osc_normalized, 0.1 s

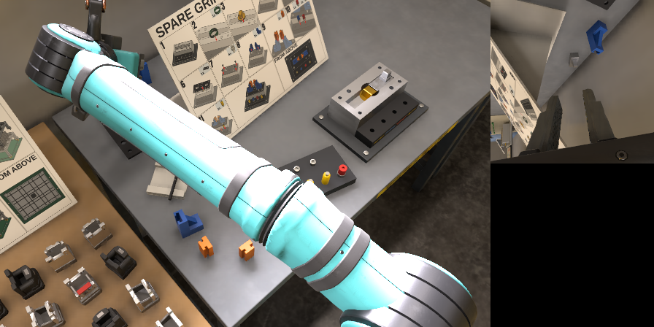R 959 -168 226, 28 -66 -70, 92 39 0, 26. Camera 428 200 823, 32 -44 -84, -81 -59 0

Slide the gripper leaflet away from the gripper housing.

[0.034, -0.006, -0.070, -0.009, -0.003, 0.003, 0.53]
